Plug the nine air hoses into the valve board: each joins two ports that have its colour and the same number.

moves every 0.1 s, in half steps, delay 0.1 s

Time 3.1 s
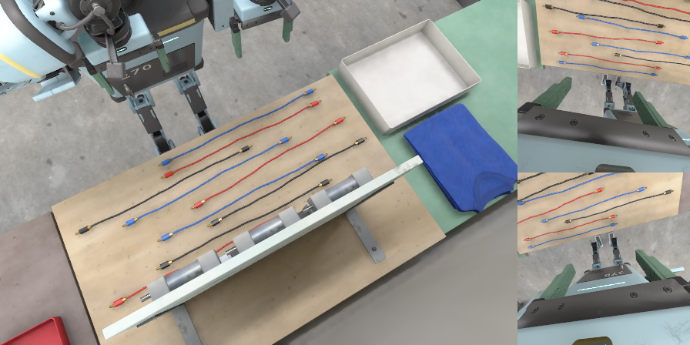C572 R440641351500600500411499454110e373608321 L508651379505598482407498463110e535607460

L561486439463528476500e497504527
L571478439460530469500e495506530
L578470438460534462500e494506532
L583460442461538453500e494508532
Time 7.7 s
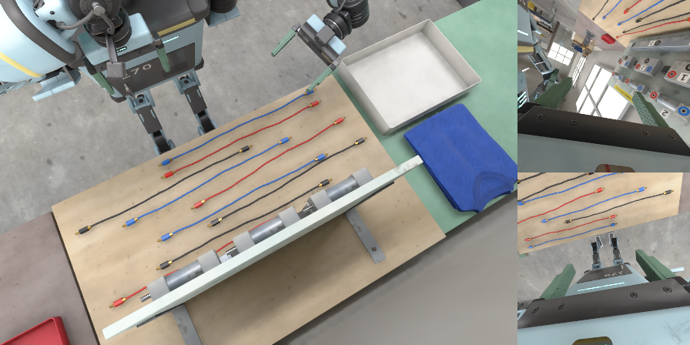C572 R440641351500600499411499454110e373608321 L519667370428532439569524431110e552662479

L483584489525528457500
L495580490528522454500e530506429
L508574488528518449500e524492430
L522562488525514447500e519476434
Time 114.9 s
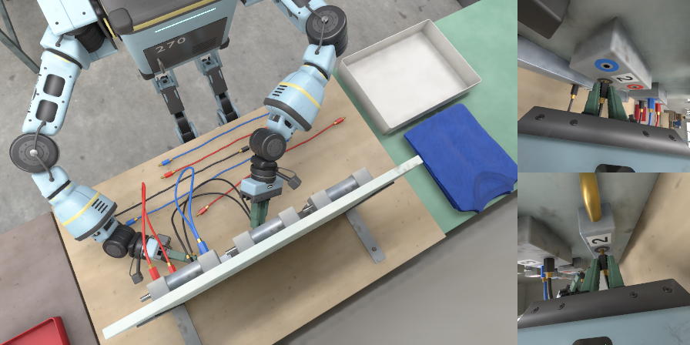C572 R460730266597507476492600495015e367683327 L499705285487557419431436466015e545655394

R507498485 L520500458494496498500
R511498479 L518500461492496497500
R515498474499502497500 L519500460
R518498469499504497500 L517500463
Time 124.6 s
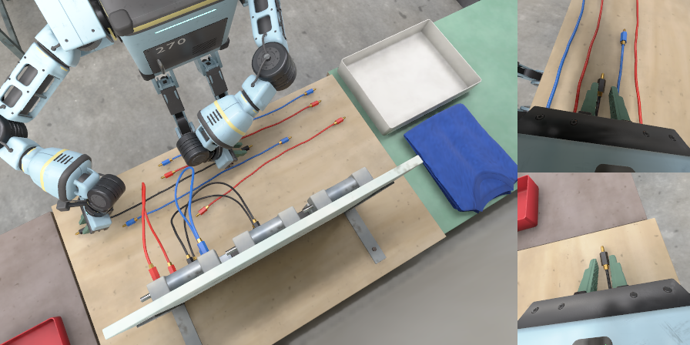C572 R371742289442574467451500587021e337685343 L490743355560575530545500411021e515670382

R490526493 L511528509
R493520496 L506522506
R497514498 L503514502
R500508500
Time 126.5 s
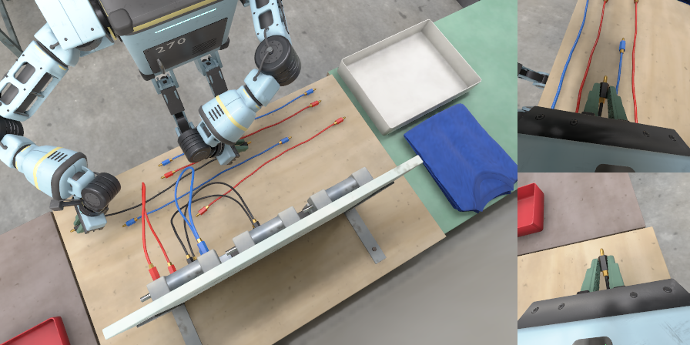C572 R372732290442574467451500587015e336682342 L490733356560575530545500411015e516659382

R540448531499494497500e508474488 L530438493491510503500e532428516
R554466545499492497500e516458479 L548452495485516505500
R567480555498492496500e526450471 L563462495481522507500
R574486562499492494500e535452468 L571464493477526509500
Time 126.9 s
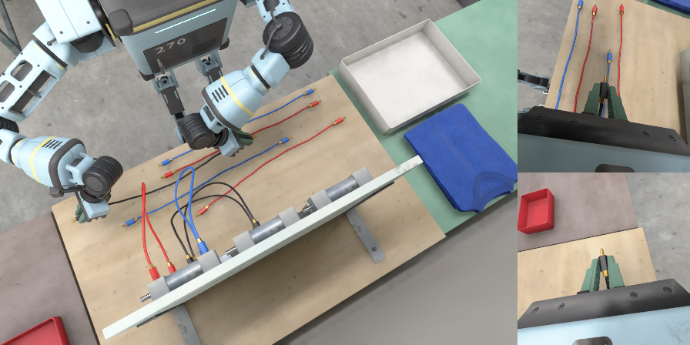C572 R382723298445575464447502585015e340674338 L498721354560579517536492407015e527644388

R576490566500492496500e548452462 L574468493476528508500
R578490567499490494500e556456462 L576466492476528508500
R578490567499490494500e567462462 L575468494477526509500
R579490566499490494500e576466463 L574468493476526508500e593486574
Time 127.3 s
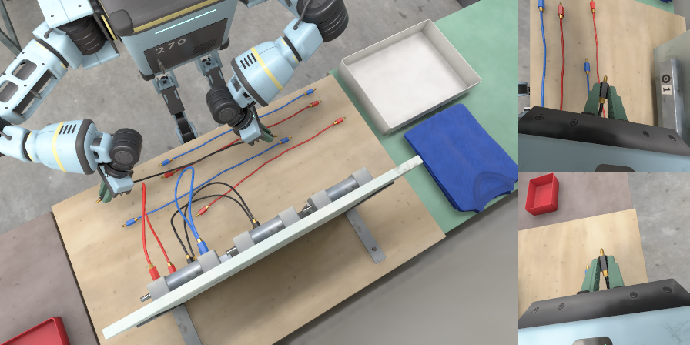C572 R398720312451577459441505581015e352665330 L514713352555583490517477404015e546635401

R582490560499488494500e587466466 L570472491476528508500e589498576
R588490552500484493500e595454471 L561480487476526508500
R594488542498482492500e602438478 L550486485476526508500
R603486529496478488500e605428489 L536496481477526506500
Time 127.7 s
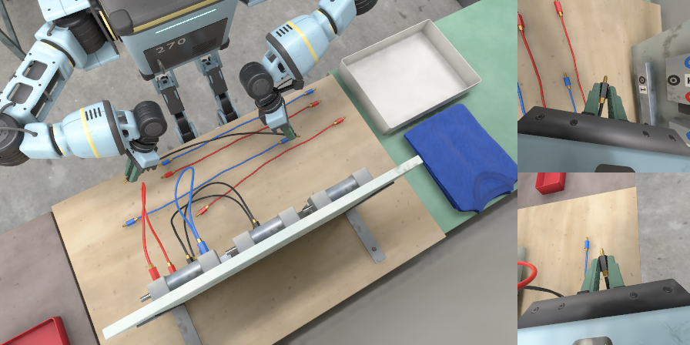C572 R417718325459578453433509574015e372654324 L529708350545582465500460408015e563635417

R610484518497474486500e597420501 L524502477477526506500
R609486511497472486500e592438509 L518510476477524506500
R613484509496472483500 L519508474476524508500
R615486510496470483500e569484507 L518510476476524508500
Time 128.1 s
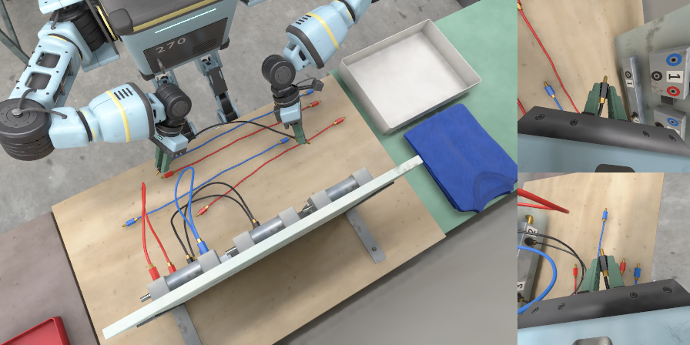C572 R440715329477580445421518559015e393642325 L534708345532576443486444418015e572641428

R613484509495470485500 L516506475476524508500
R611486510495470485500 L515510474477524506500
R613486506496470483500 L513510473477524506500
R608488499496470483500 L509516472478522508500
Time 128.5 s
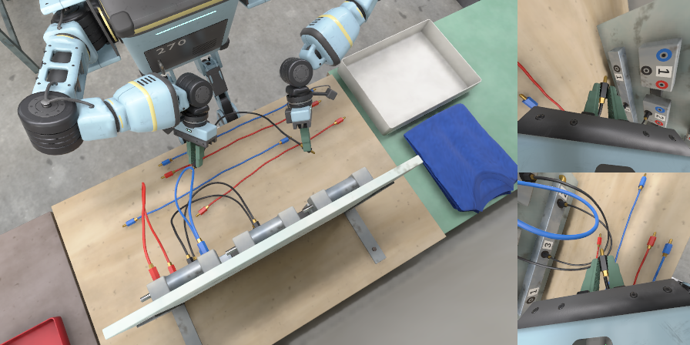C572 R465712331499580439413529540015e406641327 L537710339516565426475430433015e578650437

R607490493496468483500 L504520472480520506500
R607494486495466482500 L496524469480518506500
R607496481495466482500 L491528466481518507500
R598496480495468485500 L492528468485516505500e503558502
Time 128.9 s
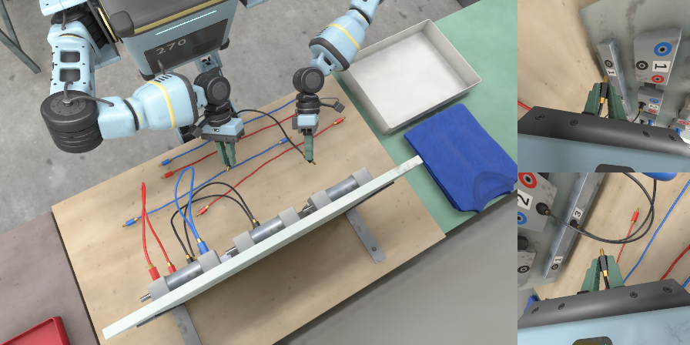C572 R489710330523576440410541517015e413643328 L537715333501554416470420449015e580660439

R590496482495470485500 L490526472485516505500e502580508
R592496483496470483500 L490528472485516505500e497602515
R598498480496468483500 L491532470485516505500e490612515
R603494476495466482500 L492530468482516505500e482602512
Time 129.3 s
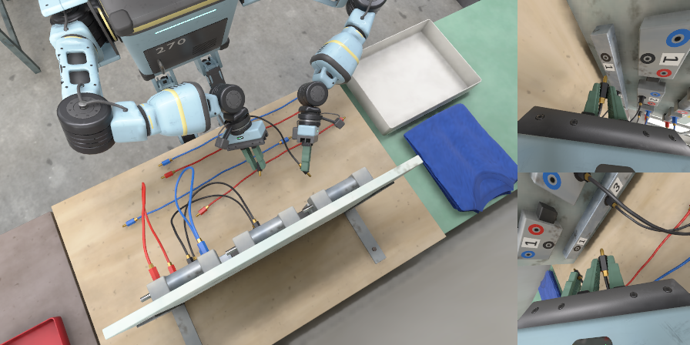C572 R510709326545571445414551496015e418647329 L535720326489544411468413462015e579680441

R605498478495466482500 L490532467481518507500e478586505
R598496480495468482500 L492528468482516505500e478566498
R590496482496470483500 L490528472485514505500e479552491
R572496485496476488500 L491520477488512504500e483536489
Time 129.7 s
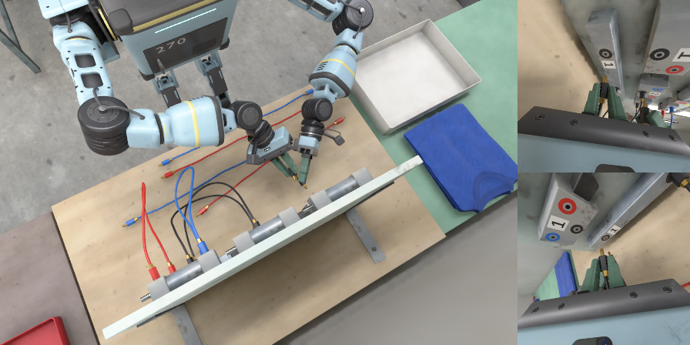C572 R532708322565562456425560474015e425653331 L533727319476531408468408477015e575695441

R551498488497484491500 L494512484492508505500e488524492
R527500491499492494500 L497506493496504502500
R509500497 L498504499
R501498498
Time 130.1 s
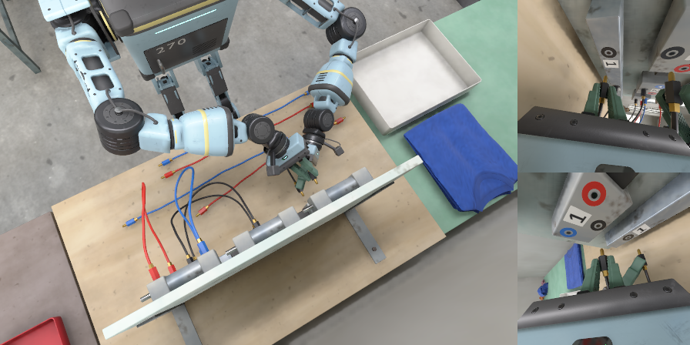C572 R542708320573558463431564465015e428656332 L532729317470526408469406484015e573698440

hold
hold
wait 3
R500498493 L506498494
R500496486500498500500 L514498490
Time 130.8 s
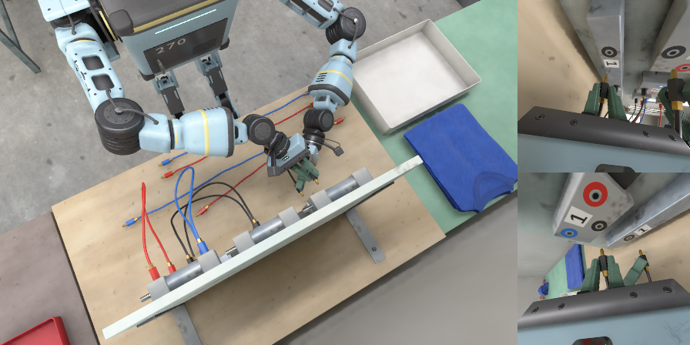C572 R542707320573558463431564465015e428656332 L533729316471526408469406484015e573698439

R499494476 L523498484497502501500
R500494467500498500500 L529496481
R502494468 L526498481
R503496473 L521498483
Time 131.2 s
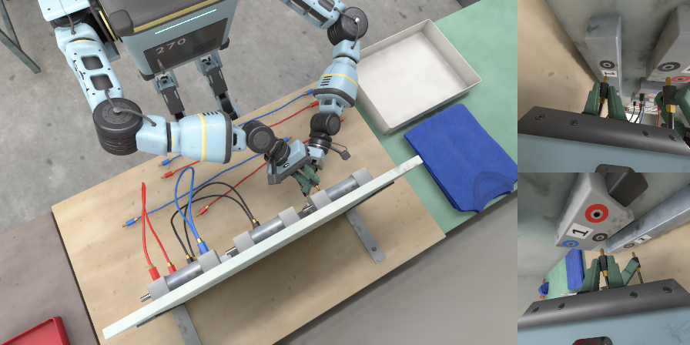C572 R542706313573558464432564464015e427655332 L538729312469524408469406485015e573694436

R505498482 L514498485498500499500
R506500487 L509498487
R508500488 L509500487
R508500488 L506500487
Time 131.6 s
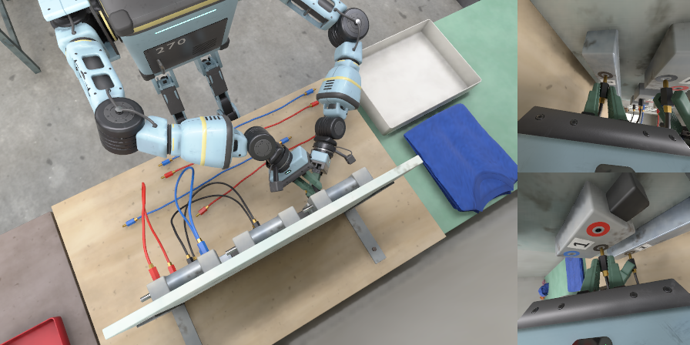C572 R544706310573558464432564464015e429655333 L540729309469524408469406486015e573693433

R505500489 L505500489
R504500491 L505498492
R505500492498500499500 L505498492
hold
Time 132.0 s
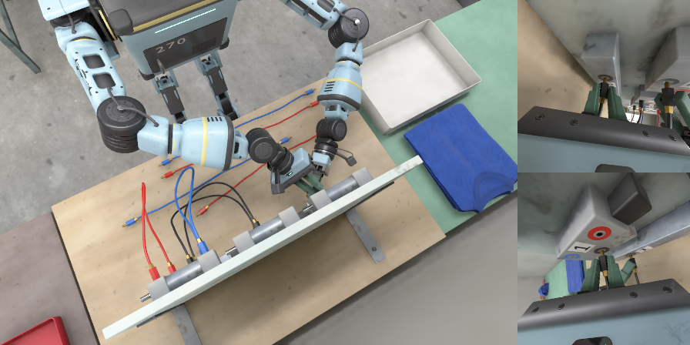C572 R544706309573558464432564464015e429656333 L540729309469525408469406486015e572692432

hold
hold
L507498485
L510500478
L512500474498496499500
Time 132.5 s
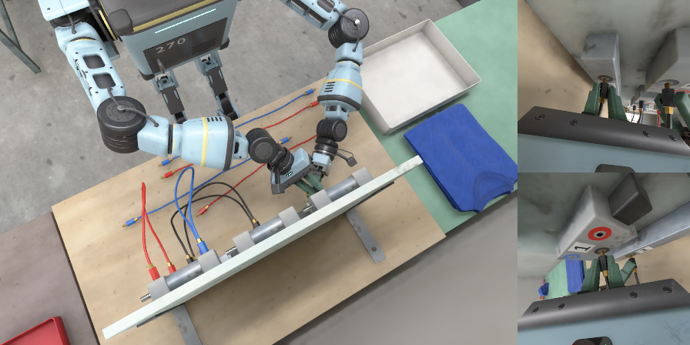C572 R544706309573558464432564463015e429656333 L541729308469525408469406485015e572691430

L513500473
L516500468498494499500
L517498463
R507500485 L517498463498492499500
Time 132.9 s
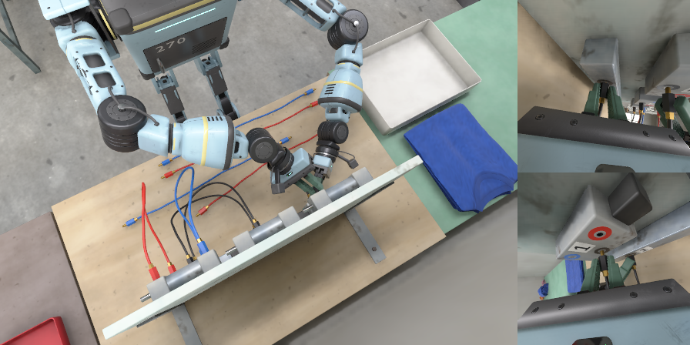C572 R544706309573558464432563464015e430656333 L542730306469524408469406486015e571691429

R510500480 L519498460
R515502474499500497500 L520498458
R519502467498502496500 L518498461
R520502465 L511498476498496499500
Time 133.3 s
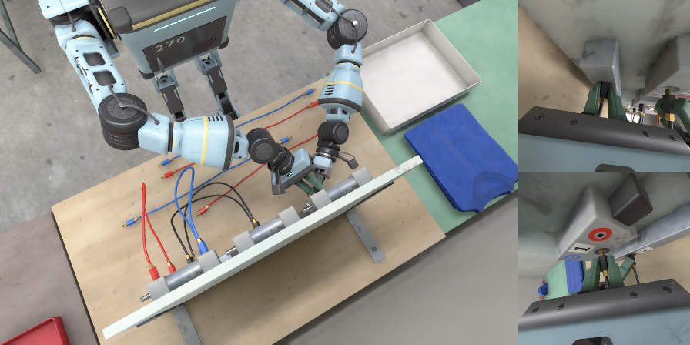C572 R544706309573558464432563464015e430656333 L542730306469525408469406485015e571690428

R521502464495502497500 L504500491498498499500
R523502458493504496500 L502500494e502502504
R522502459
hold
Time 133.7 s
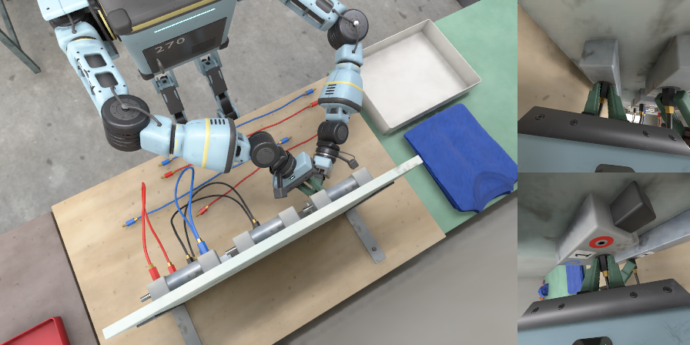C572 R545706307573558464432563463015e432657334 L542730306470525408468406485015e572690429

R519502463
R509500479498504496500 L500500496
R499500497499502497500 L498500499499502502500
R498500503
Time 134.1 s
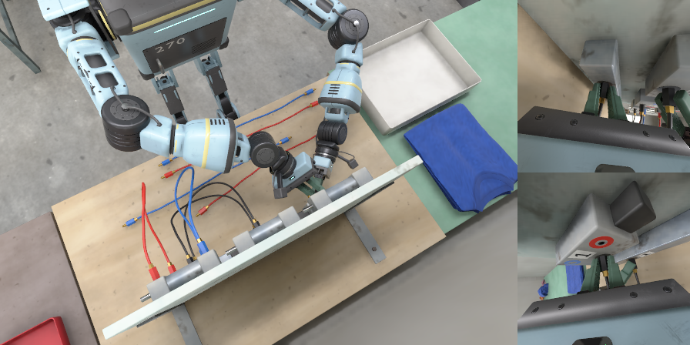C572 R545706307573558464432564463015e430656333 L542730306470525408468406485015e572690429

L500500500
R499500502500500500500
hold
hold
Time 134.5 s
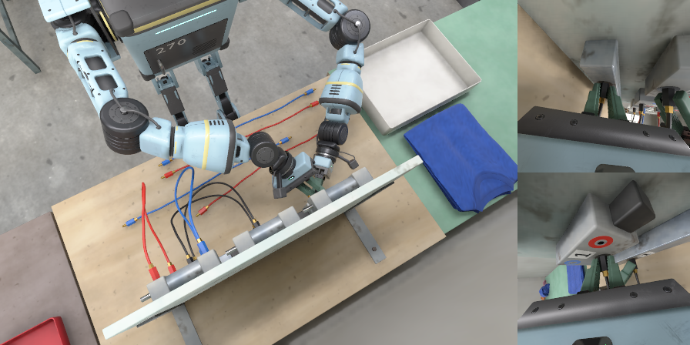C572 R545706307574557464433564463015e430657333 L542730306469524408469406486015e572690429

R498500503
hold
R498500503500500500510 L500500500500500500510
L500500500500500500506
hold
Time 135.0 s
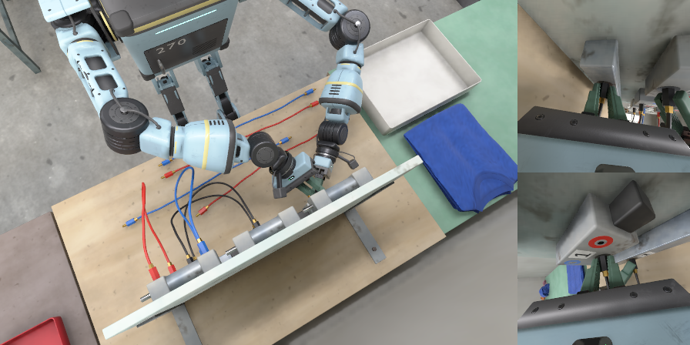C572 R545706307574557464433564463025e430657333 L542730306469524408469406486023e572690429

hold
R496498502 L500500504
R491496511 L496498514
R481492521 L495496530
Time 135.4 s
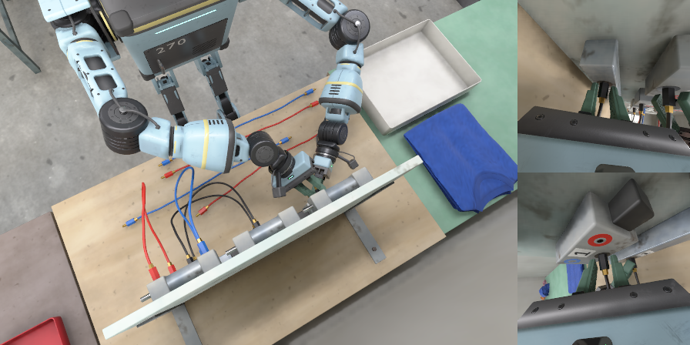C572 R544706308574557464432564463025e429656332 L541729307469524408469406486021e573691431

R472488536 L493496548
R465482544 L489496564
R463478550 L487496575
R465476547 L489496576501500498500
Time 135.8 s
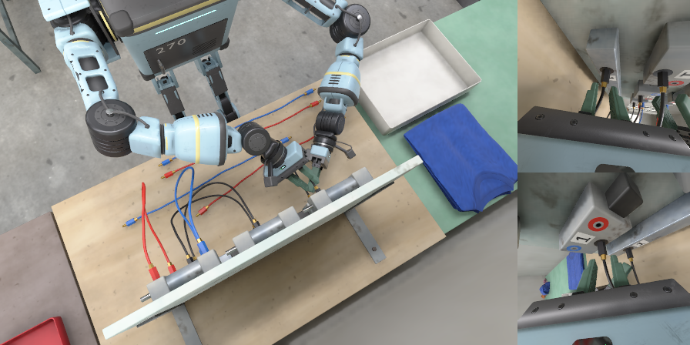C572 R538702316574557464433564463025e422653329 L540728318470524408469406485021e575696445

R469478540501502503500e481474497 L491496573503500499500
R469486530501504506500e484472499 L494496565506496499500e501520568
R463496524500508507500 L502494556511490498500e494524561
R455510514502514508500 L508494546517484496500e495518544
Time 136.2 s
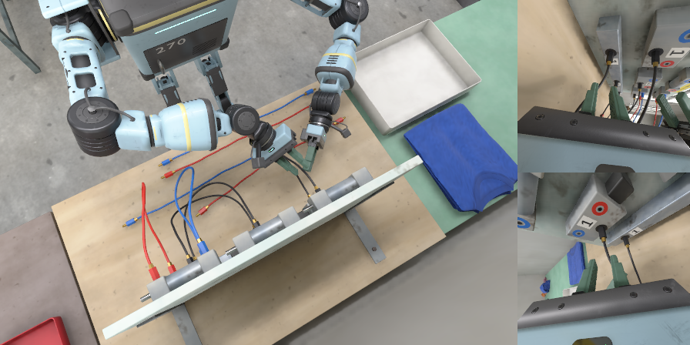C572 R531698324572559462430563465025e418648329 L539727334473528408468407481021e576700460

R449516505501518510500 L515484531519478496500
R445530500503520514500 L520486525523476494500
R443528499502520516500 L524482522523474494500
R443530499500520514500 L524484525523472494500
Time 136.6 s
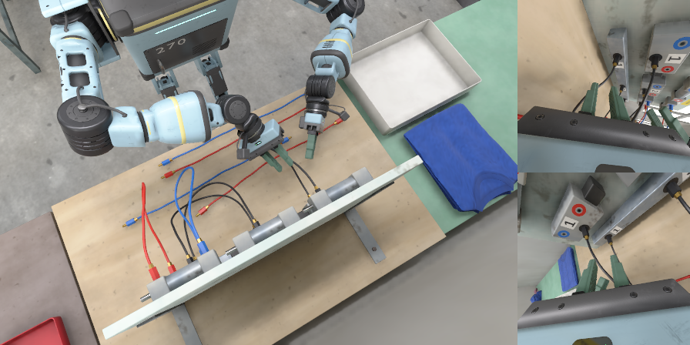C572 R519702325561565454421557476025e415646328 L543724341489543410469413462021e576700463

R445528500500522514500 L523484524524474492500
R445528500500522514500 L523484524524474492500
R447528501501520513500 L523490524525472495500
R451528502503520514500 L521498526525472495500
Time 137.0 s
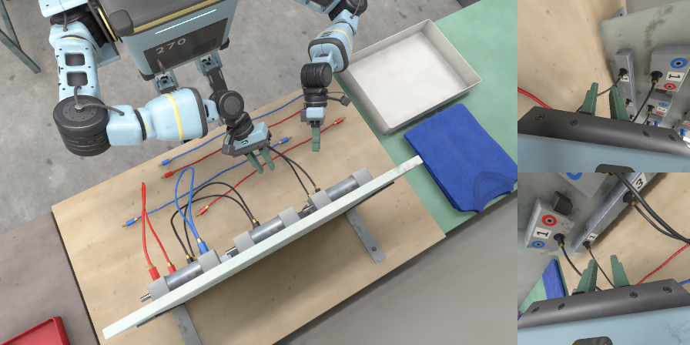C572 R507709325546570446413548489025e414646328 L548721346509558419475423441021e577698459

R457528503502522516500 L523504527526474493500e503484469
R462530507500522514500 L525510528526474493500e502484468
R466530509500520514500 L525512528524472492500
R467528507501520513500 L519516529524472492500
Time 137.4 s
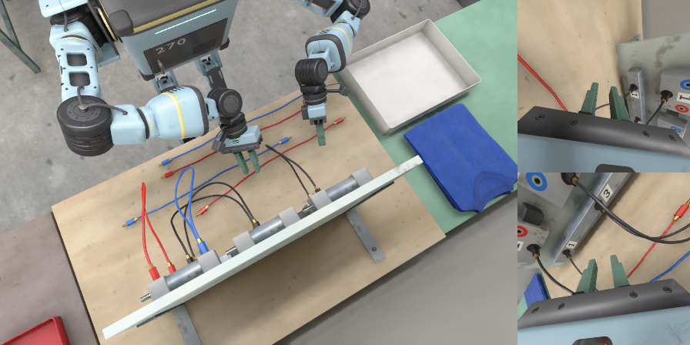C572 R498715326529575440408539504025e417647329 L553722352527571435486437424021e577696453

R467528507503522514500 L519516529525472495500
R468528505503522514500 L522518529525474495500
R468528505500520514500 L522518529524474492500
R467528507500520514500 L521518530526472493500e497488467
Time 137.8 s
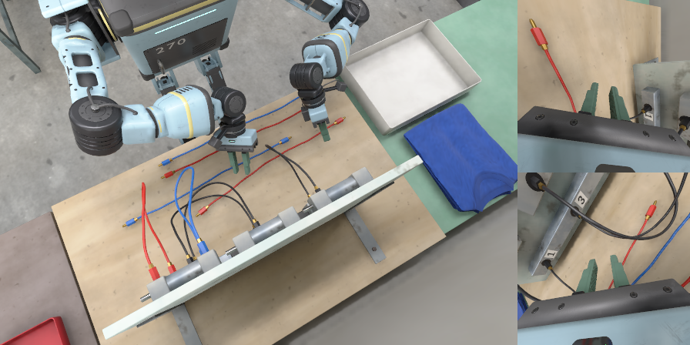C572 R491721327512578438406529519025e421650330 L558726358542580456500452412021e575697446

R470528507501522513500 L521516530525472495500e500476467
R474528507501522513500 L521516530523472494500e500476471
R476528508500520514500 L520520532523474494500e499480473
R476528508502520516500 L519520534526474493500e499482473
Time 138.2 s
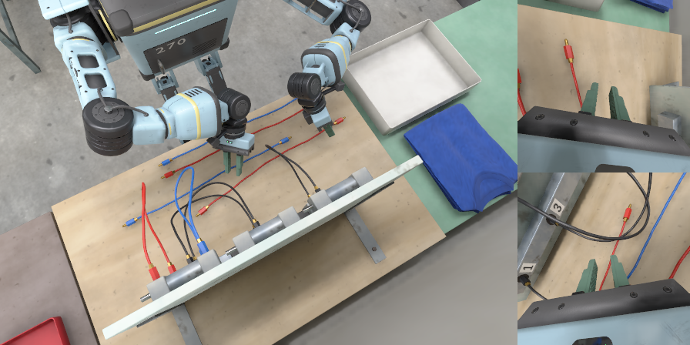C572 R484727329494578438408520534025e425653331 L562730365552583481517469407021e575692440

R477530506503522514500e525518509 L519522534526472493500e497484472
R480528506501522513500 L518520531523474494500e497478475
R478528508501520513500 L519522534525474495500e499466473
R480528506501520513500 L519520534525472495500e500458471
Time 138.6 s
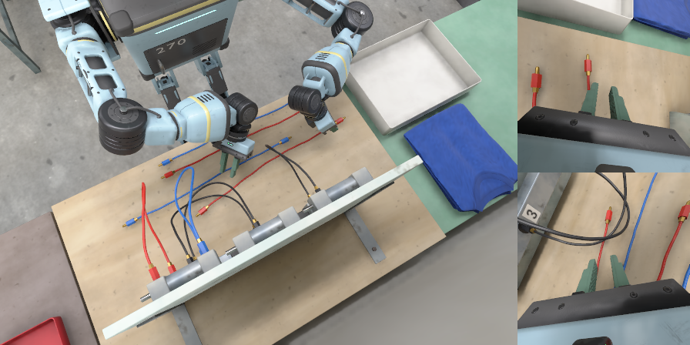C572 R479734330476577442413509549025e430658333 L566735372558581508534485407021e575687434

R483526504501520513500 L516520530522474495500e498460470
R495522497501516510500 L515516524519478496500e495470475
R511516483500512507500 L511512519514484497500e495480482
R526510474501508506500 L507508512508490498500e498486489
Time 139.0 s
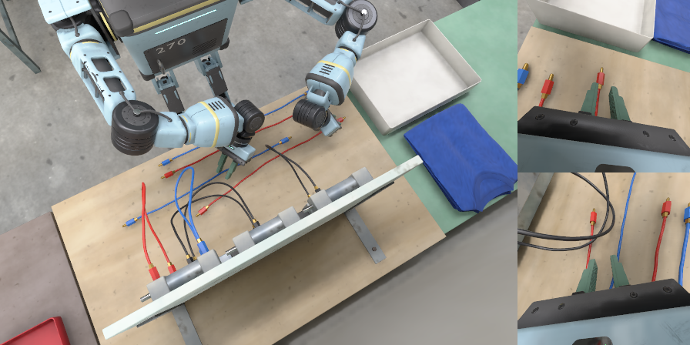C572 R477739330462575446420502560025e435663336 L570739378557576531550498413021e574680428

R537506469 L503504507e500490493
R538500467 Le500490496
R528498475 L500500500500500500500
R517498485
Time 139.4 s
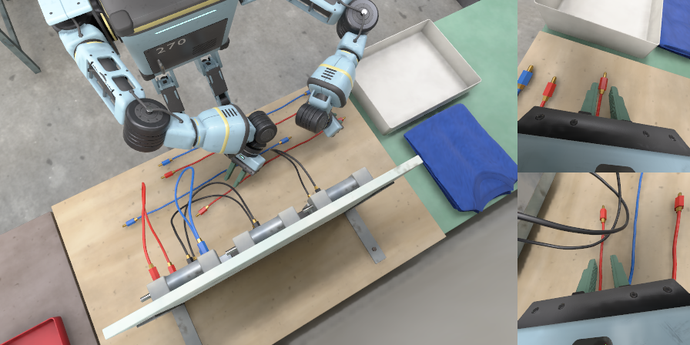C572 R484740323459574448421500562025e439665339 L570740379557575535552500415021e574678427

hold
hold
hold
R500500500
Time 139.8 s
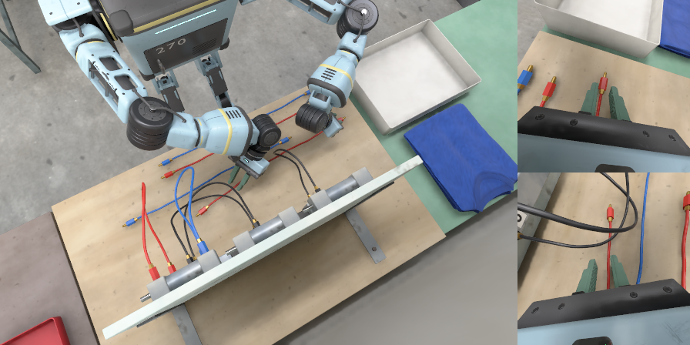C572 R485740322459574447421500561025e440665339 L570740379557575535552500415021e574678427

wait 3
L505504503
L510508507e504490505
L515516510e504484505
L518522512500502500500e504484505
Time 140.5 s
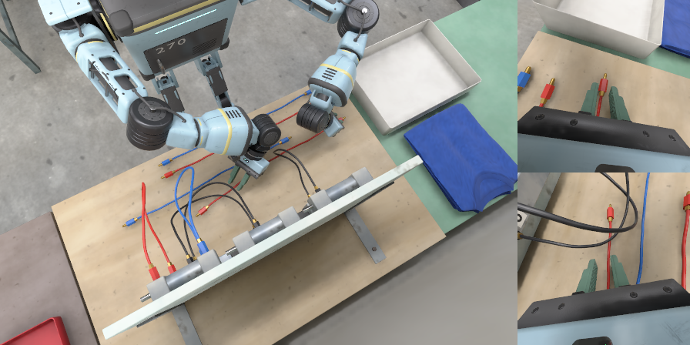C572 R485740322459574447421500561025e440665339 L572741380557575535552500415021e575676428

L515526510e503490502
L508526505e501496498
L503520502e497498493
L502512501e498494496
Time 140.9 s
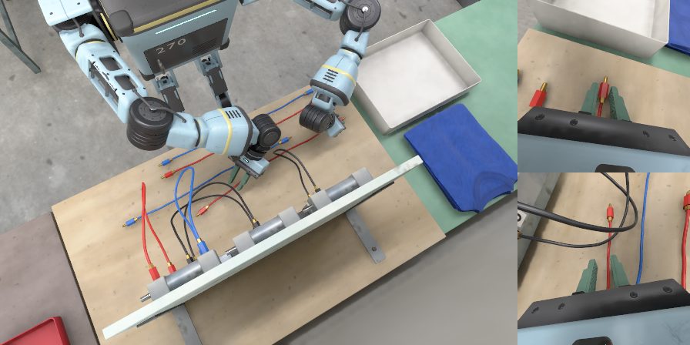C572 R485740322459574447421500561025e440665339 L575747382557574535551500414021e575675428

hold
hold
L500504500500500500500
hold
hold
